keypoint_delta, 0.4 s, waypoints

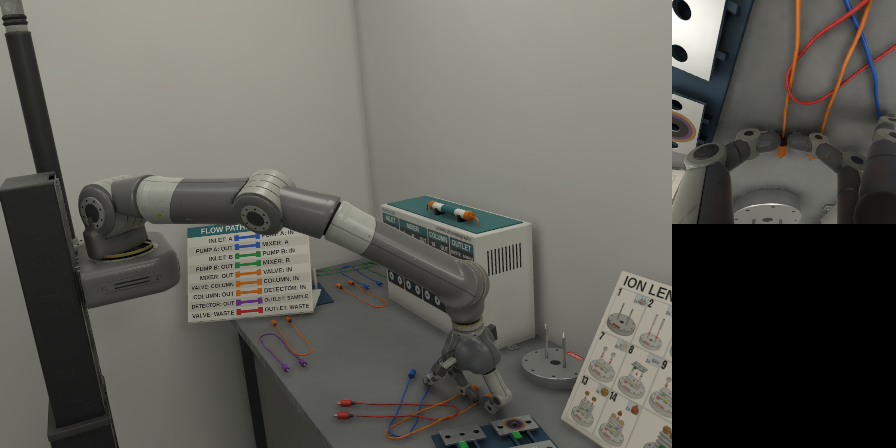R 218 685 1124, 11 98 15, -55 -7 83, 7, tips 0 -17 158, 30 122 160, 0 14 160, -30 122 160. Base. Camera 689, -3 25 97, 99 11 0

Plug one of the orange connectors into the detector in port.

R499502501496500507504501494t500500500i500503497m500492500r500503497 B500500500
